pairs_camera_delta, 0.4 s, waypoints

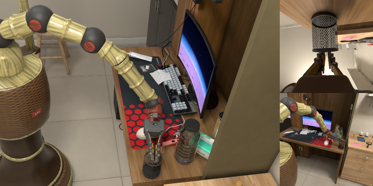R 61 277 1347, -2 82 -57, 100 5 5, 9. Camera 1193, 7 -76 -65

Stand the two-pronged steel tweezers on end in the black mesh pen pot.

position x=+1 y=-6 z=+0 rotation rx=+0.1 ry=+0.0 rz=+0.0 grip=+5
